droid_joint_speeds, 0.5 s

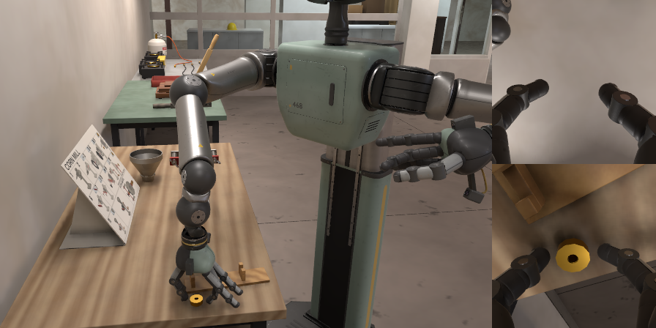R joints 88 -3 -122 64 -60 12 34, 566 19 22, 0 0 -100, -61 79 0, 43, tips 0 -32 144, 23 99 132, 0 29 146, -23 100 132. L joints 103 119 -87 123 -34 37 -18, 450 421 440, 72 -63 -29, 68 72 12, 46, tips 0 32 145, 23 -103 129, 0 -31 146, -23 -103 129. Torso joints 717. Base. Camera 1074 724 696, -64 -68 -36, -73 69 1

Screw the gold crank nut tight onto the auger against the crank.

[0.00, 0.00, 0.00, 0.00, 0.00, 0.00, 0.00, 0.74, 0.000, 0.012, 0.000, 0.000, 0.000, 0.000, 0.000, -0.016, 0.001, 0.000, 0.000, 0.000, 0.00, 0.00, 0.00, 0.00, 0.00, 0.00, 0.00, 0.63, 0.000, 0.000, 0.000, 0.000, 0.000, 0.000, 0.000, 0.000, 0.000, 0.000, 0.000, 0.000, 0.000, 0.000, 0.000, 0.000]
